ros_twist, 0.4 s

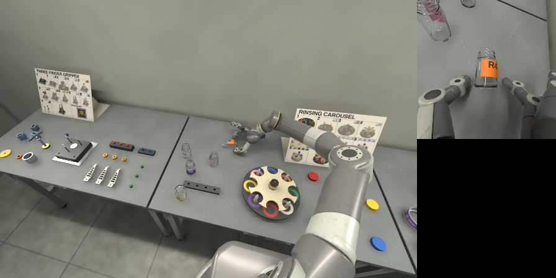R 732 195 34, -2 64 -77, 96 23 17, 67, tips 0 -46 176, 30 125 157, 0 44 178, -30 125 157. Base. Camera 16 175 855, 64 17 -75, 25 -97 0

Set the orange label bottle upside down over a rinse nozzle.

twist: {linear: {x: 0.003, y: -0.011, z: -0.005}, angular: {x: 0.28, y: 0.07, z: 0.02}}
gripper: {position: 0.068}
thumb: {thumb_x: 0.000, thumb_y: 0.000, thumb_z: 0.000}
index: {index_x: 0.000, index_y: 0.000, index_z: 0.000}
middle: {middle_x: 0.000, middle_y: 0.000, middle_z: 0.000}
ring: {ring_x: 0.000, ring_y: 0.000, ring_z: 0.000}
cmd_vel: {linear: {x: 0.000, y: 0.000}, angular: {z: 0.000}}
